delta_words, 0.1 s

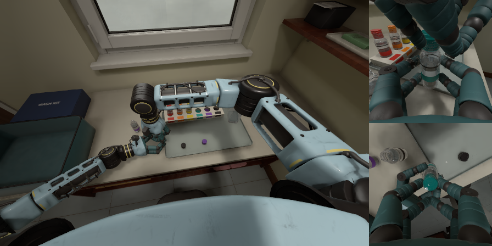R -114 471 248, 0 100 0, 92 0 -39, 18, tips 18 -17 130, 19 17 131, -19 5 127, -19 -5 127. L -108 532 264, 86 19 47, 48 0 -88, 25, tips 19 20 130, 19 -21 130, -19 -21 130, -19 21 130. Base. Head -8 56. Camera 604, 0 83 56, 100 0 0

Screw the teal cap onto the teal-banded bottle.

R left 4 down 1 away 3 cw 14 close 15t500521491i500466481m500481488r500519488 L right 0 tipaway 0 close 15t500485495i500523491m500525490r500475489 B500500500
